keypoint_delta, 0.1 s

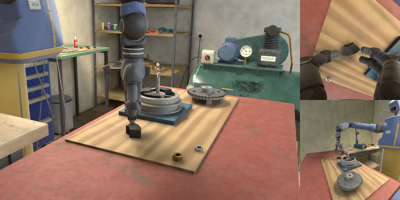R -45 302 829, 0 100 0, -4 0 100, 54, tips 0 -39 163, 15 37 165, -15 38 165. Camera 374, 1 29 96, 100 -3 0

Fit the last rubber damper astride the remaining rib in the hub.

R499509501502500494502501503t500500499i500500500m500501500
